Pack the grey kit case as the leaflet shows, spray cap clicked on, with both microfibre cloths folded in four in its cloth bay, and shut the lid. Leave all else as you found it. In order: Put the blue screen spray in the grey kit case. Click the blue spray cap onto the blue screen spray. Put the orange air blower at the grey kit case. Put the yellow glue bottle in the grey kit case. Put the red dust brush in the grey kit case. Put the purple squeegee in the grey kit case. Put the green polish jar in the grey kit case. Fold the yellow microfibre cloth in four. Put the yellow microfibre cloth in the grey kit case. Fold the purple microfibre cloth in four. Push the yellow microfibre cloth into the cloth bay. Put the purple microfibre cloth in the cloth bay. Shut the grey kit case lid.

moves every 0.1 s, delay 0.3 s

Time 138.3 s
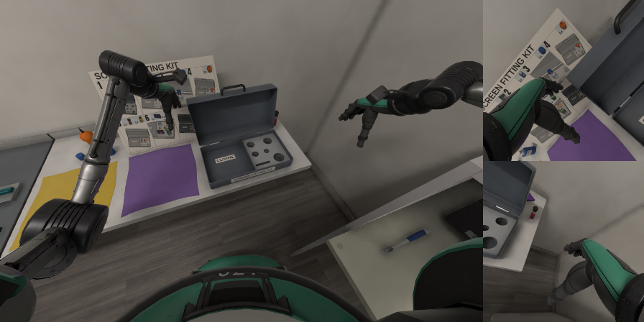C553 R585583350500600499494501600096t515488623i521606624m504606625r487607622l472604602e627522252 L442585368499600500506500400096t515512623i521394624m504394625r487393622l472396602e417580276

hold
R500496500e500495500 L500496500
R500489500e499483500 L500488500e503490499
R500479499501500500500e498468500 L500478499501500500500e504481498
R500473498e497462499 L500473499e505476498
R500469499e497462499 L500470499e505473499
R500475499e497464501 L500475500e504474499
R500478500e497466502 L500478500e504476498
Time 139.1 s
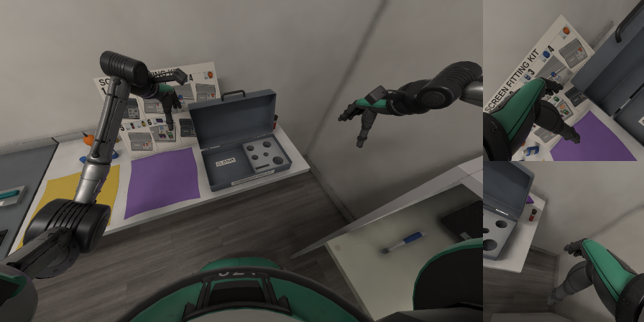C552 R585582351500600500494500600096t515488623i521606624m504606625r487607622l472604602e627521253 L441583369499600501506501400096t515512623i521394624m504394625r487393622l472396602e418581278

R500481500499500500500e497468502 L500482500e504478497
R500485501e497470504 L500486500e504480496
Re498480504 L500495500499500500500e504487496
L500500500
hold
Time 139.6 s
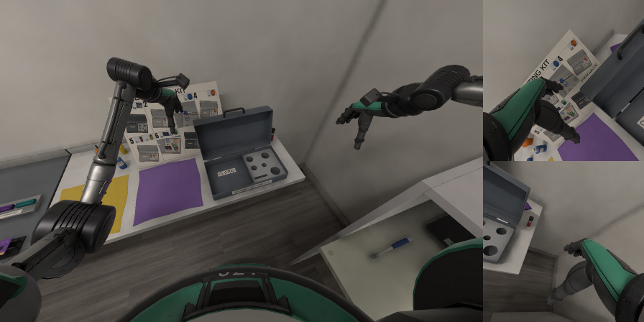C550 R585582355500600499494501600096t515488623i521606624m504606625r487607622l472604602e625515257 L441584373499600501506501400096t515512623i521394624m504394625r487393622l472396602e420581281

hold
hold
hold
R488499492500495500500 L499499491500502500500
R474499483500490500500 L498499481500505500500
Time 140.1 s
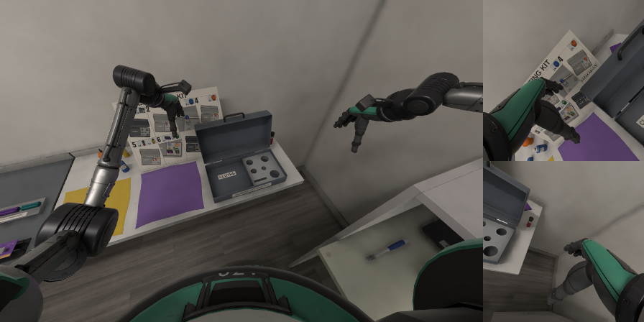C550 R585585356500600499494501600096t515488623i521606624m504606625r487607622l472604602e625513259 L441587374499600500506500400096t515512623i521394624m504394625r487393622l472396602e421581280

R459499474500485500500 L497499471501508500500
R452499469501482500500 L496499466501509500500
R456500472501483500500 L496500469500508500500
R468500480500487500500 L497500477499506500500
R483500490499493500500 L499499488499504500500
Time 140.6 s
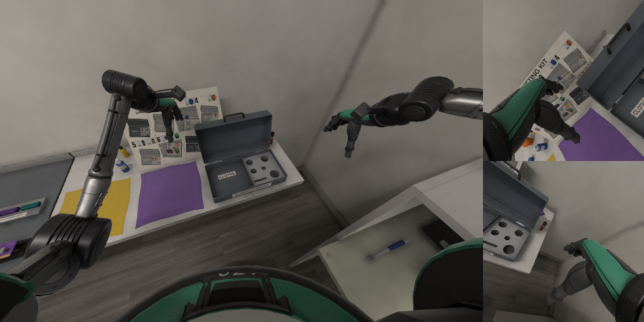C550 R573585348500600499479501598096t515488623i521606624m504606625r487607622l472604602e625515257 L441586366499600501499501400096t515512623i521394624m504394625r487393622l472396602e418583276

R494500497
hold
hold
hold
hold
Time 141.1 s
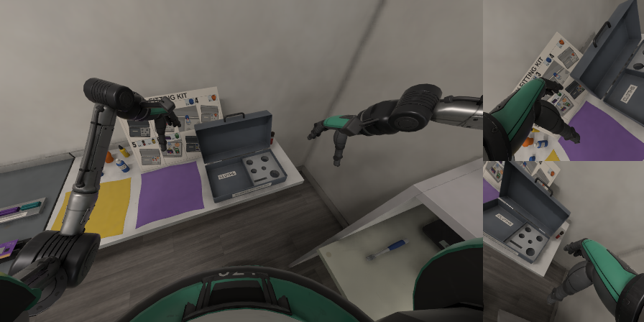C550 R562585341500600500464500593096t515488623i521606624m504606625r487607622l472604602e626515257 L440586358499600500491500400096t515512623i521394624m504394625r487393622l472396602e414586268

L500500500 B500501499
B501507491
B502518476
B504531458
B505542443
B507549433
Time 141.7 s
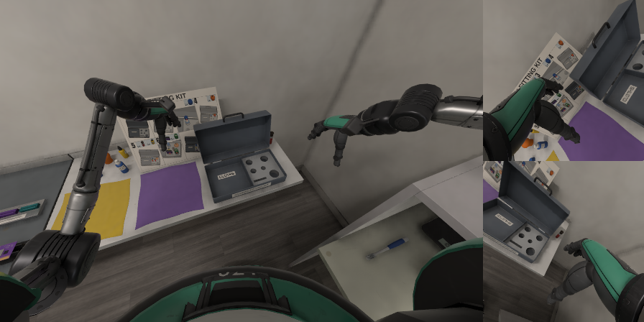C550 R562585341500600500464500593096t515488623i521606624m504606625r487607622l472604602e625515258 L440586358499600500491500400096t515512623i521394624m504394625r487393622l472396602e413586268

B508552429
B508551431
B507546437
B505537448
B503526464
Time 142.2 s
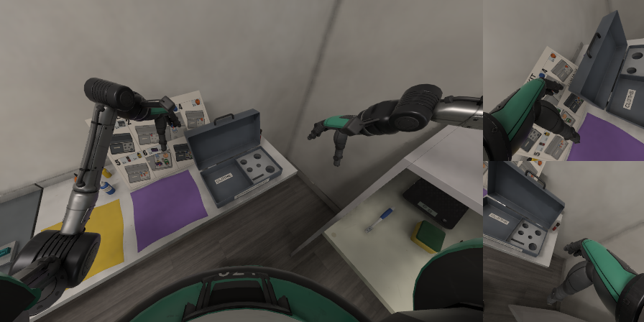C550 R562584341500600500464500593096t515488623i521606624m504606625r487607622l472604602e628515261 L440586358499600500491500400096t515512623i521394624m504394625r487393622l472396602e416586267

B501513483
hold
hold
L503499500500500500500
hold
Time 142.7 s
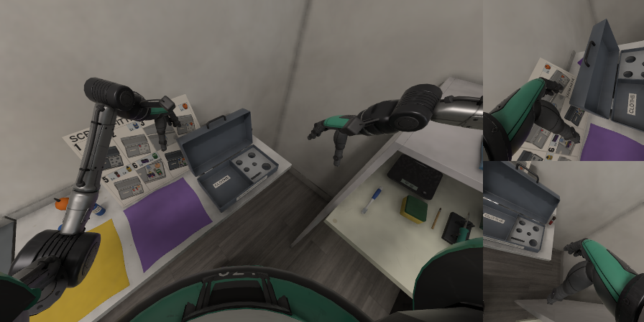C550 R562584341500600500464500593096t515488623i521606624m504606625r487607622l472604602e627515257 L440587358500600500491500400096t515512623i521394624m504394625r487393622l472396602e415586269

hold
hold
hold
hold
hold
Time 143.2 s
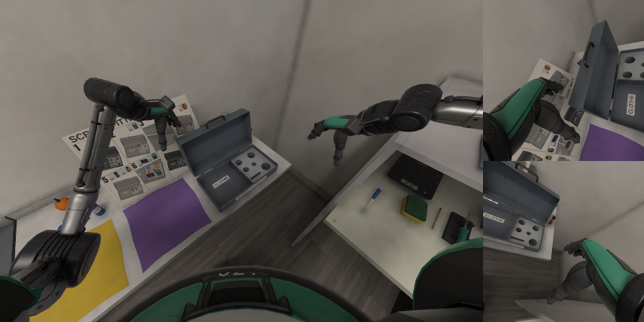C550 R562585341500600500464500593096t515488623i521606624m504606625r487607622l472604602e626515257 L440586358500600500491500400096t515512623i521394624m504394625r487393622l472396602e414586269

Lr500501500
Li501500500m501500500r500518501l500505503
Li502500500r501547490l503533506
Li502500500m502500500r502561461l507560489
Lr502542450l507555459
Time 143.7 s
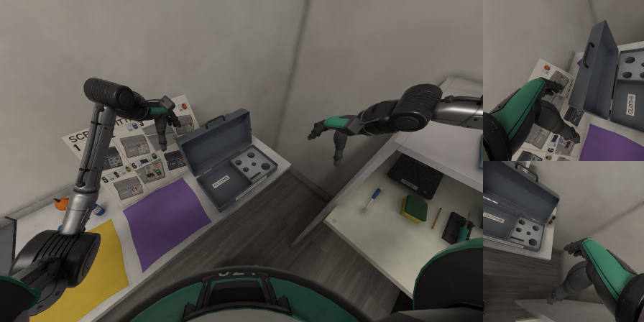C550 R562585341500600500464500593096t515488623i521606624m504606625r487607622l472604602e625515257 L440586358500600500491500400096t515512623i521394624m504394625r487395622l472396602e414586269

Lr501515460l502526455
Lr501502482l501504472
Ll500499493
L498500499t500498501i500505501m500502500r500500498l501500496
L489502494t500493501i500511501m500508500
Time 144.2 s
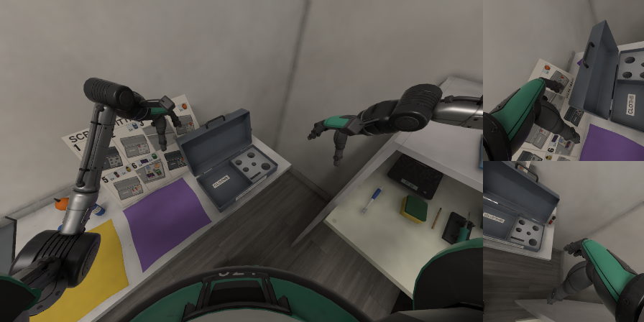C550 R562585341500600500464500593096t515488623i521606624m504606625r487607622l472604602e625515257 L440586358500600500491500400096t515512623i523394624m506394625r490460570l478461565e414586269

L477505487t500489501i500514501m500512500
L463508479t500487501i501512500m500512500
L452510474t500488500i501511500m500512500
L445511471t500488500i500511500m500512500
L444511470t500488500i500511500m500512500
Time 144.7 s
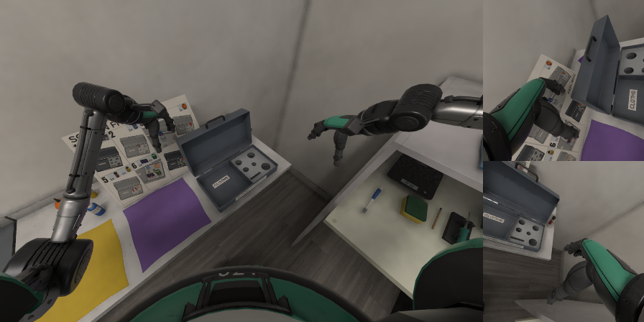C550 R562585341500600500464500593096t515488623i521606624m504606625r487607622l472604602e625515257 L434588354499600500491500400082t515503624i523408626m506404625r490460566l479461559e411587265

L445511470t500489500i500505500m500511500
L446512470t500497500i500504500m500505500e492501463
L445512470499499500500t500497500m500504500
L445512470t500500499m500501500
L445512470t500490499i499505499m500505499r500500498l500500499
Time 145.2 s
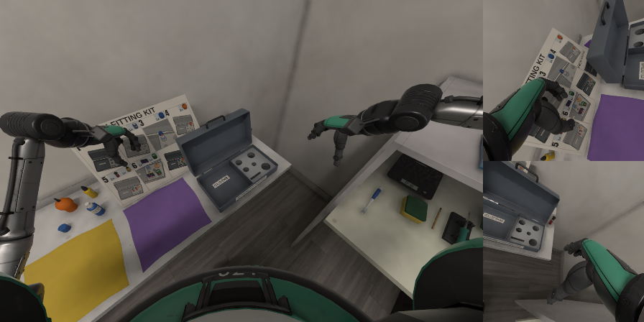C550 R562585341500600500464500593096t515488623i521606624m504606625r487607622l472604602e626515257 L407593339500600501491501400047t515485625i524423626m506422625r490460566l479461559e402587245

L446513470500500500500t500499500i500501500m500501500r500500499l500500501
L449521472t500500501i500499500l500500501
L454532475r500500501
L466544481m500499500
L477551488
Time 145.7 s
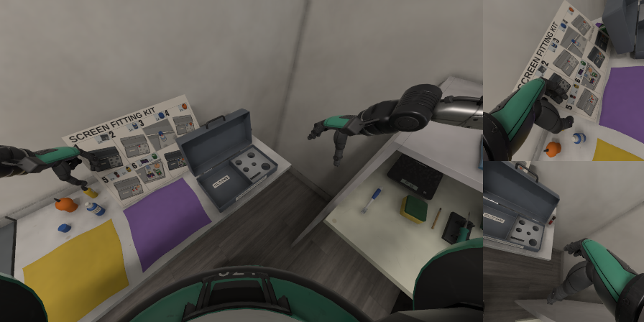C550 R562585341500600500464500593096t515488623i521606624m504606625r487607622l472604602e626515257 L379600324500600501491501400039t515480624i523426625m506426625r490460565l479461560e400587230

L488547493
L494536497
L498519499
L500507500
hold
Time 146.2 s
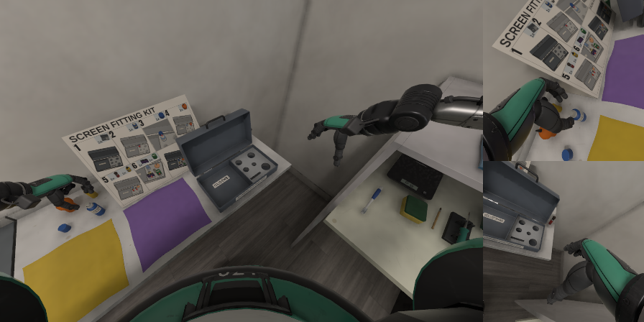C550 R562585341500600500464500593096t515488623i521606624m504606625r487607622l472604602e626515257 L366621316501600500491500400042t515482625i524425625m506425625r490460566l479461560e404589223

L500500500
hold
L499501499
L497502498
L496507498
L498514499
L500520500
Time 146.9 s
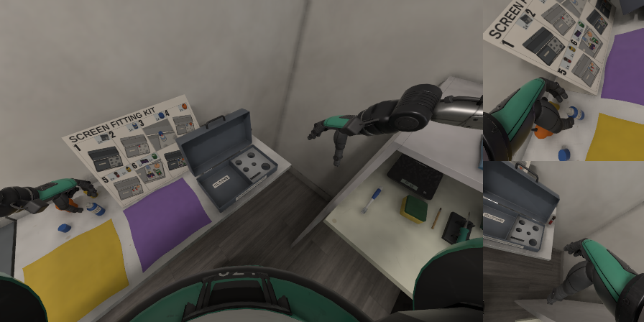C550 R562585341500600500464500593096t515488623i521606624m504606625r487607622l472604602e626515257 L365625316500600500491500400042t515482625i524425625m506425625r490460566l479461560e405590223

L500522500
L500517500
L500509500
hold
hold
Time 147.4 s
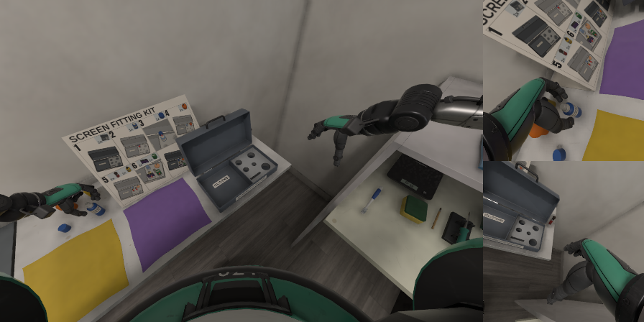C550 R562585341500600500464500593096t515488623i521606624m504606625r487607622l472604602e626515257 L364632315500600500491500400042t515482625i524425625m506425625r490460566l479461560e406590223

Lt500493499i500505500m500505500
hold
Li500505500m500505500
Lt500497500i500505500m500505500
Lt500497500i500505500m500505500
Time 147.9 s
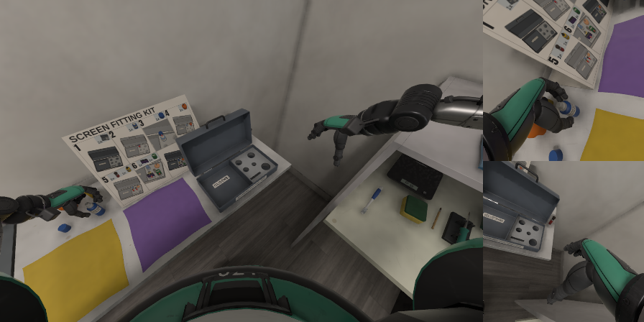C550 R562585341500600500464500593096t515488623i521606624m504606625r487607622l472604602e626515257 L364635315500600500491500400036t515478624i524428625m506428625r490460566l479461560e407591223

Li500505500m500505500
Lt500501500i500501500m500505500
Lt500497499i500502499m500501499l500500499
Lt501488497i499505498m500503498r500500498l500500498
Lt501481495i499508498m500506497r500500497l501500497
Lt501483496r500500497l501499497
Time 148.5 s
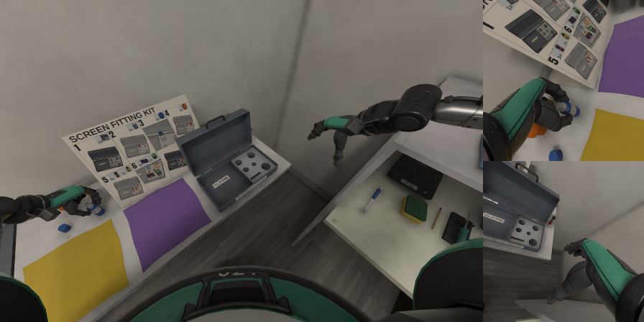C550 R562585341500600500464500593096t515488623i521606624m504606625r487607622l472604602e626515257 L364635315500600500491500400026t515475624i524434626m506435626r490460566l479461560e407591223

Li499509498m500508497r500500497
Lr500500497l501499498
Lt502484495i499510497r500500497l500500498
Lt502483495r500500497l500500498
L500498500t502482495r500499497l500500498
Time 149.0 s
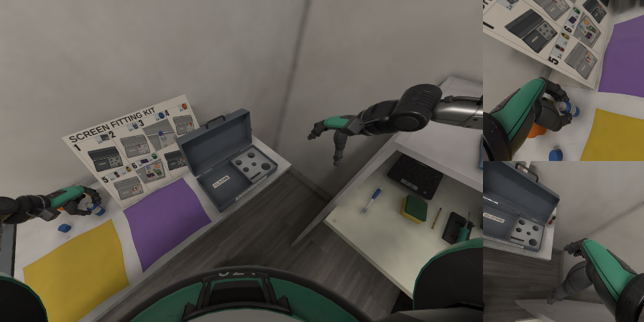C550 R562585341500600500464500593096t515488623i521606624m504606625r487607622l472604602e626515257 L364635315500600500491500400023t515472624i524435625m506435625r490460563l479460556e407591223

L503488498m499509497r500499497l500499498e502501499
L507475496i498510497l500499498
L518464492
L529459488500501500500m500508497r500499499l500499499
L542467482500502500500
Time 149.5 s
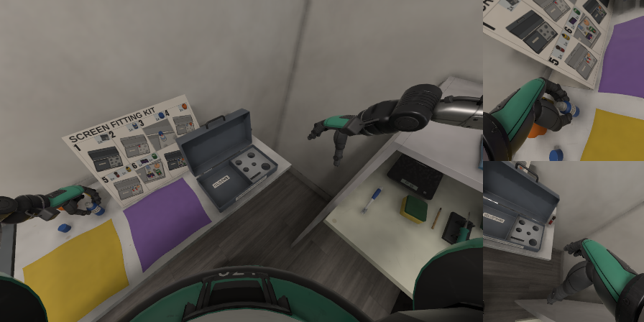C550 R562585341500600500464500593096t515488623i521606624m504606625r487607622l472604602e626515257 L365633315500600500491500400023t515472624i524435625m506435625r490459558l478460553e407591223

L553481480499503499500
L559493485499504499500r500499499
L561498494500505499500
L562500506500506499500e519507495
L561500516499506499500e513508507
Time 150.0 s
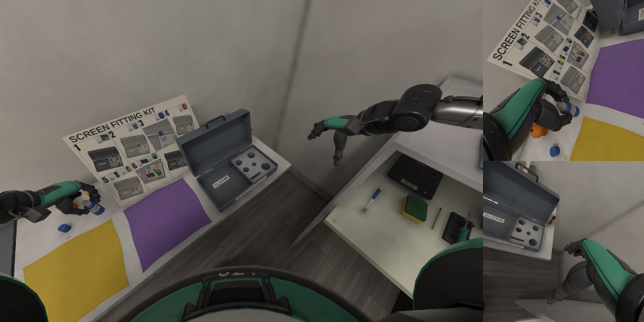C550 R562585341500600500464500593096t515488623i521606624m504606625r487607622l472604602e626515257 L381618309499600500489500401023t515473624i524435625m506435625r490458557l478458551e412591213

L559500522500507499500e508509516
L558500524500507500500e506509519
L558499524500507500500e507509523
L558498525500506500500e508509527
L558499524500506499500e511509529
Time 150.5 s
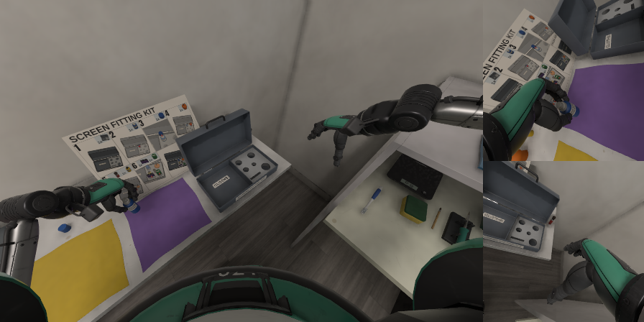C550 R562585341500600500464500593096t515488623i521606624m504606625r487607622l472604602e625515257 L412617313500600500480500402023t515473624i524435625m506435625r490458556l478458551e421595212

L557500524500506499500e513509531
L557499525501507499500e516508532
L558499525501507500500e519507533
L558499524501507500500e511503536
L558499524500506499500e507499537
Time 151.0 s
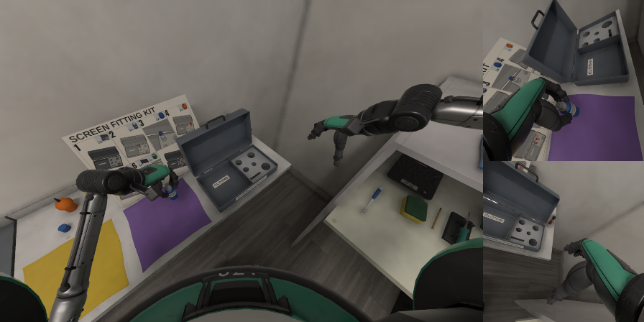C550 R562585341500600500464500593096t515488623i521606624m504606625r487607622l472604602e626515257 L441617325500600499469499405023t515473624i524435625m506435625r490458556l478458551e425599226

L558499524500506499500e504496540
L558498524500506499500e503493543
L557499524501507500500e502490545
L556499526501506499500e505486547
L548500534500506499500e505480551
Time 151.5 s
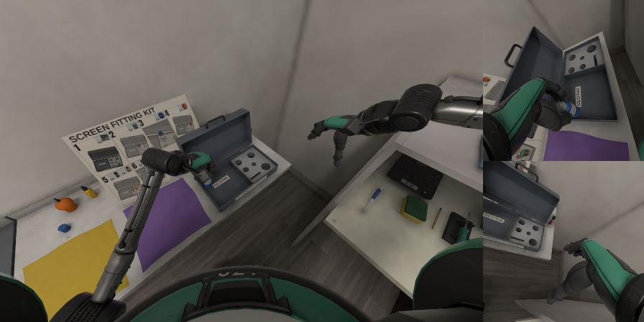C550 R562585341500600500464500593096t515488623i521606624m504606625r487607622l472604602e626515257 L470617338500600499458499409023t515473624i524435625m506435625r490458556l478458551e431600245

L537500544500506499500t503482495e503473555
L520503553501506499500e498467554
L506508555501505498500e497464547
L497514544e500474531
L496517528
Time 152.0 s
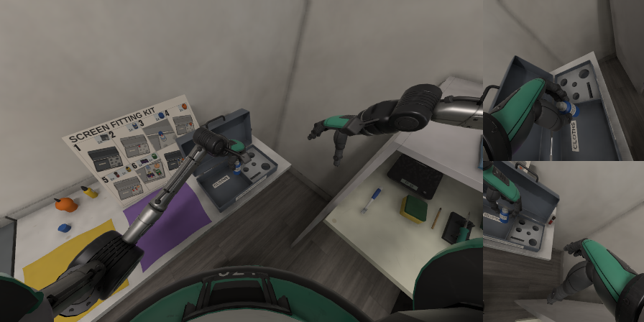C550 R562585341500600500464500593096t515488623i521606624m504606625r487607622l472604602e625515257 L496617354499600499448499414023t515473624i524435625m506435625r490458556l478458551e433591271

L498514512
L499505505
hold
hold
hold
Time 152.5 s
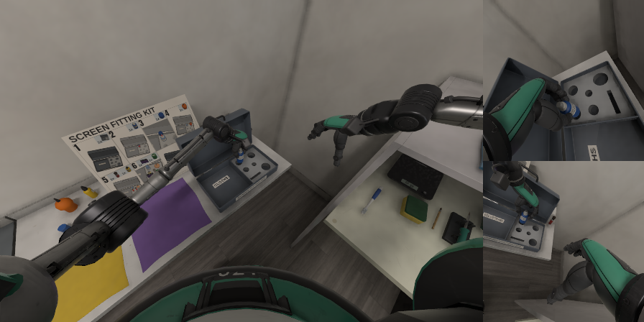C550 R562585341500600500464500593096t515488623i521606624m504606625r487607622l472604602e626515257 L497624373500600499444499417023t516473624i524435625m506436625r490458556l478458551e434581285

L500500500
hold
L499502500
L498503500
L497505500
L497505500
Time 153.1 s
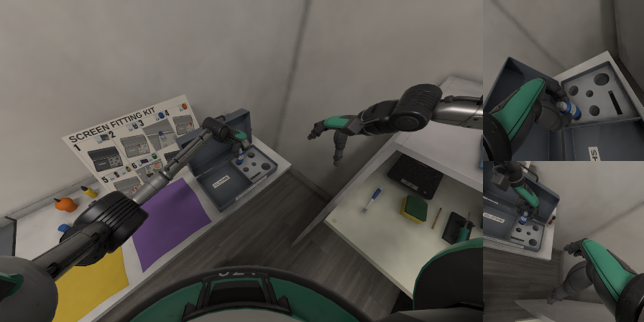C550 R562585341500600500464500593096t515488623i521606624m504606625r487607622l472604602e626515257 L497624373500600500445500417023t516473624i524435625m506436625r490458556l478458551e434581285

L497506500499500499500
L497505500
L498505500
L499505500
L500506500
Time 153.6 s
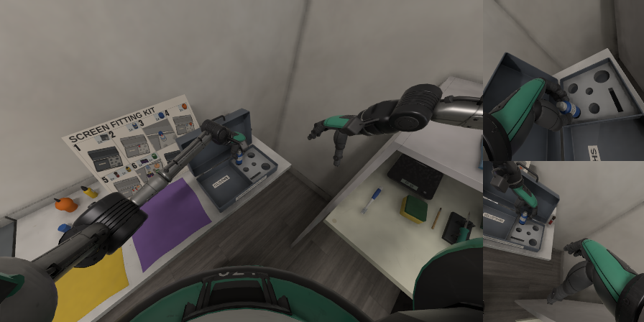C550 R562585341500600500464500593096t515488623i521606624m504606625r487607622l472604602e626515257 L495627373501600499445500417023t516473624i524435625m506436625r490458556l478458551e434581284

L501505500
L500505500
L500505500
L500506500
L500505500
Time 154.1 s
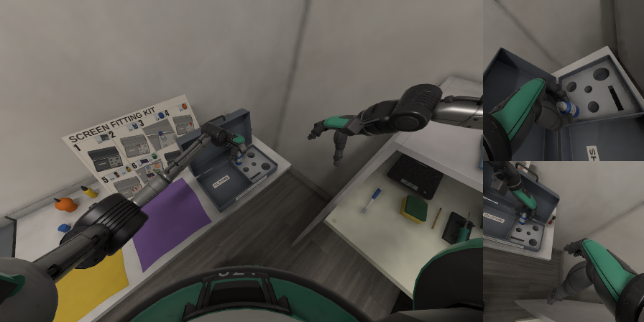C550 R562585341500600500464500593096t515488623i521606624m504606625r487607622l472604602e626515257 L495630373501600499445500417023t516473624i524435625m506436625r490458556l478458551e434582284

L500505499
L500505499
L500506500
L500505500
L500503500
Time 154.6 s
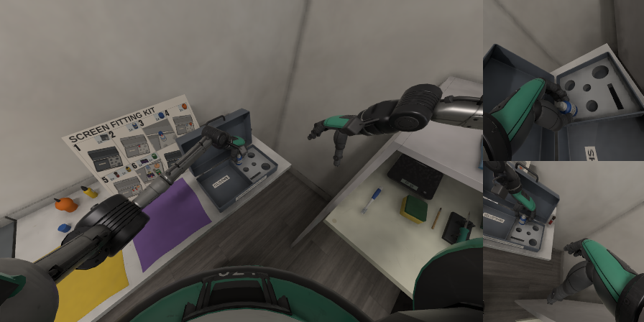C550 R562585341500600500464500593096t515488623i521606624m504606625r487607622l472604602e626515257 L495633373501600499444500417023t516473624i524435625m506436625r490458556l478458551e435582284

L500500500
hold
hold
hold
Lt501481495
hold
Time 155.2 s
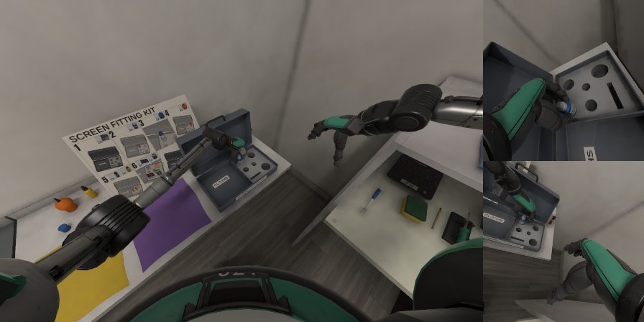C550 R562585341500600500464500593096t515488623i521606624m504606625r487607622l472604602e626515257 L495634373501600499444500417023t516473624i524435625m506436625r490458556l478458551e435582284

L499500500t501488497i499507498m500505498
Lt500497500i500502500m500501500
Lt500501500i500499500m500499500
Lt500501500i500499500m500499500
Lt500502500i500498500m500498500
Li500498500m500498500
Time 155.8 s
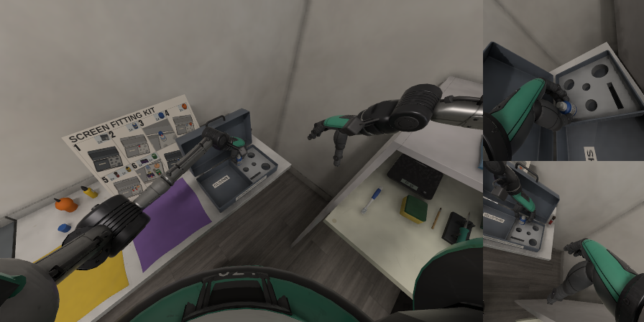C550 R562585341500600500464500593096t515488623i521606624m504606625r487607622l472604602e625515257 L495634373501600499445500417026t515474625i524434625m506434625r490458556l478458551e435582284

hold
Li500498500m500498500r500501502l500501501
L500495500r500501504l501502503
L500482500i499499500l501503504
L500469495t500503500i499497500m500497500r500501506l501501505
L499461482500499500500m500496500
L498465465500497500500r500501505l500500503
L495478449500493500500r500500502
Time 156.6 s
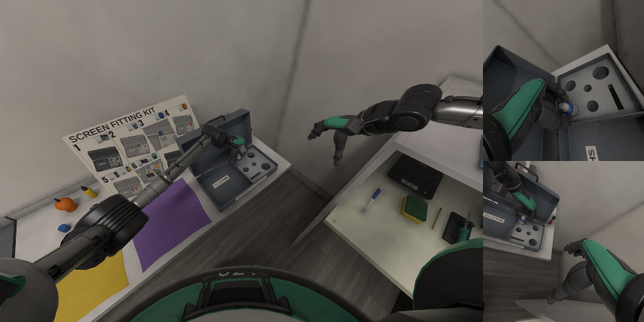C550 R562585341500600500464500593096t515488623i521606624m504606625r487607622l472604602e625515257 L495630373501600499445500417031t515476625i524430626m506431625r490459560l479461555e434582284

L488493441499489500500t500501500r500500502l500500502
L474500445499486501500
L459501455499485501500
L448501464498485500500
L442502469498485500500
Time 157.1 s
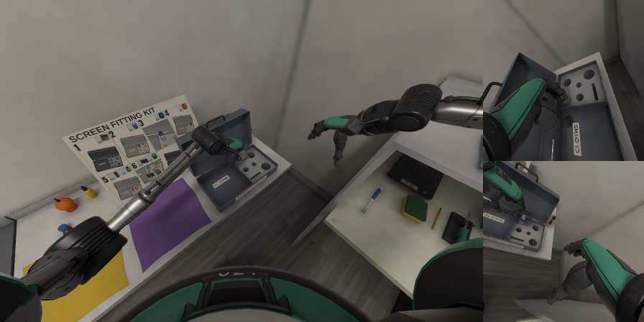C550 R562585341500600500464500593096t515488623i521606624m504606625r487607622l472604602e625515257 L492618352502600501455501411037t515479624i523428626m506427625r490460566l479461559e424587273

L440502471499486501500
L440501471499486501500
L440501472499486501500
L440501472499485501500
L439502472499485501500e462463457
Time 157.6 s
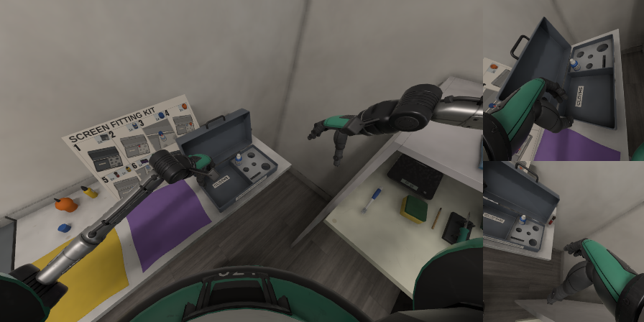C550 R562585341500600500464500593096t515488623i521606624m504606625r487607622l472604602e626515257 L465618335501600501479501402037t515479624i523428626m506427625r490460566l479461560e405588251

L440501472499485500500
L441501472499486500500
L443500473499486501500e486467453
L443500473499486501500e504485446
L440501472499485501500
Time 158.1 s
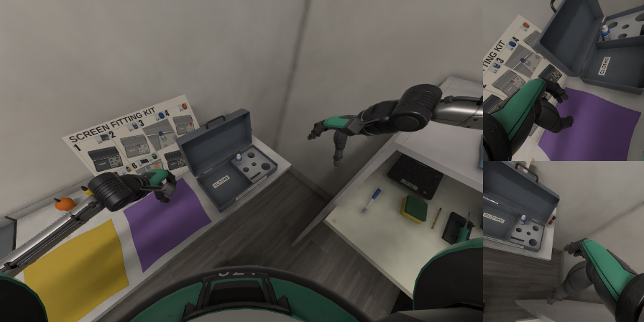C550 R562585341500600500464500593096t515488623i521606624m504606625r487607622l472604602e626515257 L436618320502600500504500400037t515479624i523428626m506427625r490460566l479461560e386572229

L439501471499485501500
L439501471500485501500e528502451
L439501471500486501500e540516457
L439501471499486501500e544524467
L439501473499485501500e535518479
